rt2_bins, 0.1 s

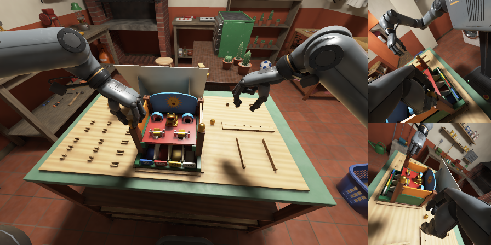R 507 -186 247, 0 1 -100, 51 86 0, 30, tips 17 24 124, 26 70 125, 6 70 124, -13 40 67. L 437 192 218, -6 2 -100, 3 100 1, 13, tips 18 -29 123, 25 -58 124, 6 -59 123, -14 -43 56. Base. Head 3 46. Camera 126 3 541, 70 4 -71, 5 -100 0

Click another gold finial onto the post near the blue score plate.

0 128 128 128 128 128 128 175 128 128 128 128 128 128 128 128 128 128 128 128 128 128 132 128 128 128 255 128 128 128 128 128 128 128 128 128 128 128 128 128 128 128 128 128
